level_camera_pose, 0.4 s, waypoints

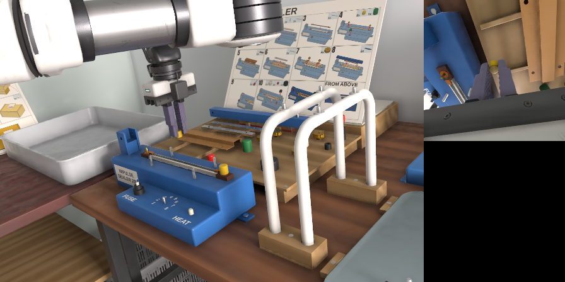R -119 261 846, 0 100 0, 74 0 67, 14. Base. Camera 328, -5 33 94, 99 15 0
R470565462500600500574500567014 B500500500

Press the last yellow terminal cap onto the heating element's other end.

R458559450500600500575500567000
